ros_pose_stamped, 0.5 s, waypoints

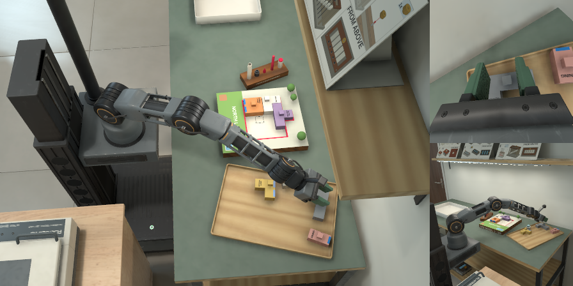R 751 -343 93, 79 -32 -53, -39 -92 -2, 42. Base. Camera 378 -943 1485, 1 51 -86, 100 -6 -2
pose: {position: {x: 0.7505, y: -0.3426, z: 0.0933}, orientation: {x: 0.857, y: -0.178, z: 0.476, w: 0.087}}
gripper: {position: 0.0422}
base: {forward: 0.0000, left: 0.0000, turn_left: 0.000}

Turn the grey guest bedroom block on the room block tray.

pose: {position: {x: 0.7508, y: -0.3472, z: 0.0776}, orientation: {x: 0.867, y: -0.169, z: 0.462, w: 0.085}}
